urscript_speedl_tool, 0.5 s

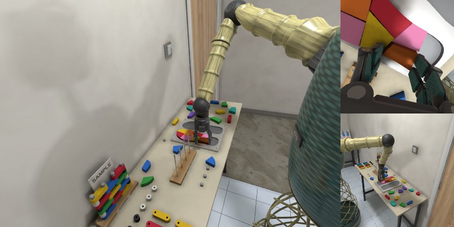R 108 684 766, 1 100 1, 98 -1 -19, 62. Base. Camera 730, -7 53 84, 99 12 0

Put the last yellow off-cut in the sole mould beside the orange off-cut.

speedl(in_tool([0.000, 0.000, -0.002, 0.00, 0.00, -0.02]), a=5)
rq_move(84)
set_base([0.000, 0.000, 0.000])
